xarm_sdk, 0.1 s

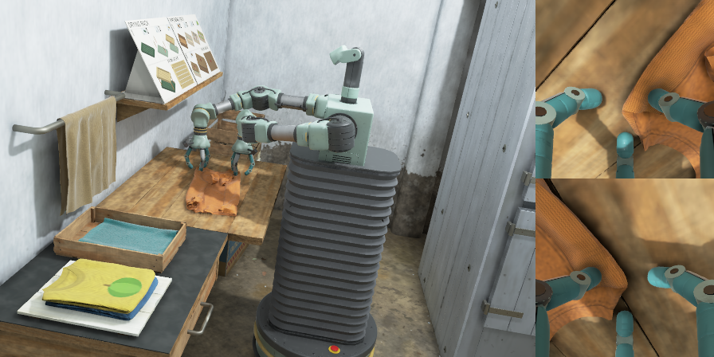R 634 -169 817, -5 8 -100, 53 -84 -10, 52, tips 0 -34 146, 29 17 146, -29 17 146. L 451 -188 817, 3 10 -99, 24 97 10, 51, tips 0 34 146, 29 -17 146, -29 -16 147. Base. Camera 106 1920 1593, 9 -93 -35, -98 -14 11
right.set_servo_cartesian([634.4, -168.6, 816.8, -174.4, -0.1, 32.1])
right.set_gripper_position(309)
right.move_thumb(0.0, -33.9, 146.5)
right.move_index(29.2, 16.8, 146.4)
right.move_middle(-29.4, 17.0, 146.5)
left.set_servo_cartesian([450.8, -187.6, 816.8, 174.1, 0.2, 166.2])
left.set_gripper_position(307)
left.move_thumb(0.0, 33.8, 146.4)
left.move_index(29.0, -16.7, 146.4)
left.move_middle(-29.4, -16.5, 146.6)
base.move(0.0, 0.0, 0.0)

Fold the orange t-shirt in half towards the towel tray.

right.set_servo_cartesian([634.4, -166.9, 817.1, -174.4, -0.1, 32.1])
right.set_gripper_position(254)
right.move_thumb(0.0, -28.9, 146.5)
right.move_index(25.2, 14.8, 146.4)
right.move_middle(-25.3, 15.0, 146.5)
left.set_servo_cartesian([451.4, -186.0, 815.2, 174.0, 0.2, 166.1])
left.set_gripper_position(253)
left.move_thumb(0.0, 29.8, 146.4)
left.move_index(25.0, -14.7, 146.5)
left.move_middle(-24.4, -14.5, 146.6)
base.move(0.0, 0.2, 0.0)
